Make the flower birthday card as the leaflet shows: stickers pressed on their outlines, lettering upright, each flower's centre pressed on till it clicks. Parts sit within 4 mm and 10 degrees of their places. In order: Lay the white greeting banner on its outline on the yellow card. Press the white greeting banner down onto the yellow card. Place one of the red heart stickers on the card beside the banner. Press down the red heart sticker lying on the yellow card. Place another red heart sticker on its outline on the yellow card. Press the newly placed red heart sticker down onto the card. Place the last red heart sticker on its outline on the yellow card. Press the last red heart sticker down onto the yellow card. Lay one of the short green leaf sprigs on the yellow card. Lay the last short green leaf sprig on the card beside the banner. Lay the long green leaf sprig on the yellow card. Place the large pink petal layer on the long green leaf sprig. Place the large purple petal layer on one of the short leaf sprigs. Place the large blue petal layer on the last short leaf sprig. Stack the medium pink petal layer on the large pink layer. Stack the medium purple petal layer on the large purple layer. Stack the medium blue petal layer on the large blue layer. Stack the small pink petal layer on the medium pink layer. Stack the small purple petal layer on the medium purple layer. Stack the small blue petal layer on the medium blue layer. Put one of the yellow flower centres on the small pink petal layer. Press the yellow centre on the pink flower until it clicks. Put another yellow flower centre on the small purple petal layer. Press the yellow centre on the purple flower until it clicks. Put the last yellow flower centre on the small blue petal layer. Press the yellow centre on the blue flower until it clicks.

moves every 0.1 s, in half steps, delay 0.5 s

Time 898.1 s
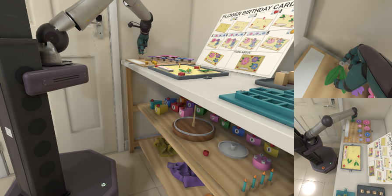C518 R488515560502600495477505597032t515514624i515579626m507544571r490541563l479539557e465439458

R539498410500578500500
R539498412500578500500
R539498412500578500500
R539498412500578500500
R539498412500576500500
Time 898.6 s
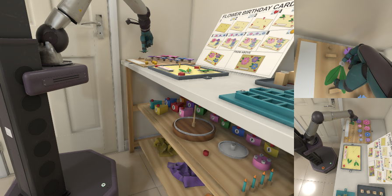C518 R496513543498600495528505596032t515514624i515579626m507544571r490541563l479539557e451425449

R537498411498576499500
R539498412498576499500
R539498412498578499500e462494522
R539498410498578499500
R539498410498578499500
